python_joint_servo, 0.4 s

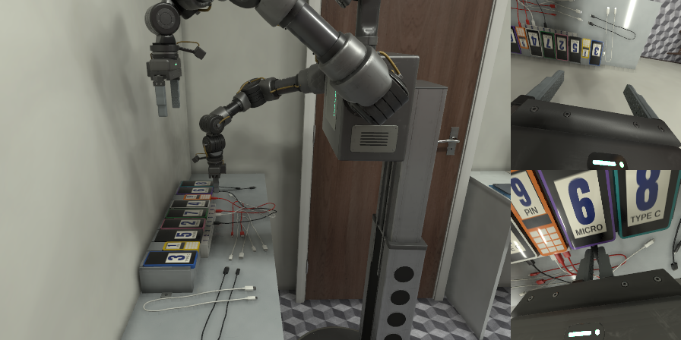R joints 76 34 -107 75 -64 -6 -52, 548 -322 897, -1 -2 -100, 7 -100 2, 11. L joints 133 12 -126 80 -74 46 151, 571 182 1340, 0 0 -100, 0 100 0, 110. Torso joints 896. Base. Camera 299 1087 1502, 5 -94 -34, -100 -6 0
right.servo_j([1.323, 0.586, -1.875, 1.317, -1.115, -0.106, -0.903])
right.gripper.move(0.011)
left.servo_j([2.328, 0.216, -2.203, 1.403, -1.290, 0.795, 2.629])
left.gripper.move(0.110)
torso.move(0.896)
base.move(0.000, 0.000, 0.000)

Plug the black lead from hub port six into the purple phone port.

right.servo_j([1.328, 0.581, -1.868, 1.316, -1.114, -0.103, -0.901])
right.gripper.move(0.000)
left.servo_j([2.325, 0.215, -2.207, 1.398, -1.290, 0.797, 2.625])
